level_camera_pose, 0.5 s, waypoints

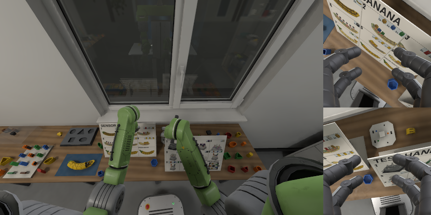R 52 589 333, -6 90 42, 98 14 -15, 46, tips 18 -31 146, 18 31 147, -18 31 146, -18 -31 146. L -209 603 363, -26 94 24, 81 7 58, 48, tips 19 32 147, 18 -32 146, -18 -32 147, -18 32 146. Base. Camera 926, 0 73 69, 100 0 0
R513647333494590542598514485046t500500500i500500500m500500500r500500500 L448651341474594524581507558048t500500500i500500500m500500500r500500500 B500500500

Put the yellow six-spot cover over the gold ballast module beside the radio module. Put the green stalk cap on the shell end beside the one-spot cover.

Rt500501500 L448651341475594524581507558047 B485440497
